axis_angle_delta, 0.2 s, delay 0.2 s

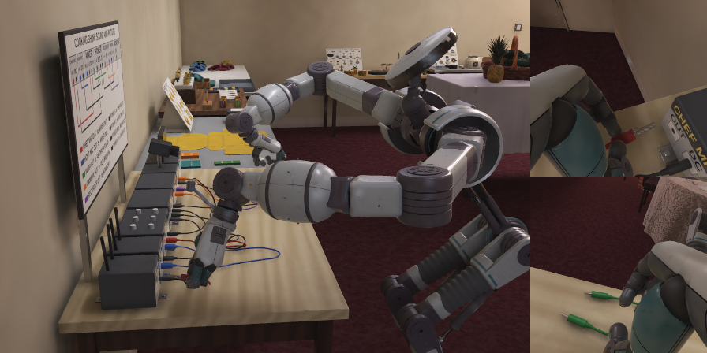R 586 -458 62, -3 -34 -94, -100 9 -1, 13, tips 24 35 133, 26 82 135, 9 54 93. L 865 476 57, 41 -26 -88, -1 -96 28, 0, tips 26 -42 133, 27 -69 136, 9 -56 78. Base. Camera 793 1691 702, -8 -95 -30, -100 9 0

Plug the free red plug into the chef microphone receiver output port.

right position: 0.0 0.0 0.0; gripper: 1.3; thumb: 0.0 -0.1 0.0; index: 0.0 0.0 0.0; middle: 0.0 0.0 0.0
left position: 0.9 -0.4 -1.8; rotation: 0.03 0.96 -0.27 7.5; gripper: 0.0; thumb: 0.2 -0.9 -0.4; index: 0.2 0.9 -0.5; middle: 0.0 0.0 0.0
base: 0.0 0.0 0.0
